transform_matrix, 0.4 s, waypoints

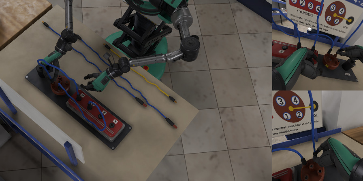R 797 -6 121, 48 49 -73, 79 -61 12, 2, tips 18 35 124, 16 60 126, 7 45 63, -10 43 56, -22 42 51. L 703 118 106, 27 -75 -60, -94 -34 0, 15, tips 14 -25 124, 16 -68 125, 6 -43 74, -10 -40 66, -21 -39 59. Base. Camera 1173 629 1559, -37 -18 -91, -61 78 10
right matrix: 0.386 0.786 0.482 0.797 0.629 -0.607 0.485 -0.006 0.674 0.116 -0.729 0.121; gripper: 0.002; thumb: 0.018 0.035 0.124; index: 0.016 0.060 0.126; middle: 0.007 0.045 0.063; ring: -0.010 0.043 0.056; little: -0.022 0.042 0.051
left matrix: 0.207 -0.941 0.269 0.703 -0.567 -0.340 -0.750 0.118 0.797 0.003 -0.604 0.106; gripper: 0.015; thumb: 0.014 -0.025 0.124; index: 0.016 -0.068 0.125; middle: 0.006 -0.043 0.074; ring: -0.010 -0.040 0.066; little: -0.021 -0.039 0.059
base: 0.000 0.000 0.000

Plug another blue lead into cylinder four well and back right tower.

right matrix: 0.389 0.787 0.479 0.797 0.630 -0.607 0.485 -0.005 0.672 0.113 -0.732 0.117; gripper: 0.000; thumb: 0.021 0.064 0.111; index: 0.022 0.029 0.111; little: -0.021 0.041 0.051
left matrix: 0.209 -0.940 0.271 0.704 -0.566 -0.342 -0.750 0.118 0.797 0.003 -0.604 0.105; gripper: 0.016; thumb: 0.015 -0.025 0.124; index: 0.015 -0.068 0.125; middle: 0.006 -0.044 0.074; ring: -0.010 -0.040 0.065; little: -0.021 -0.039 0.060
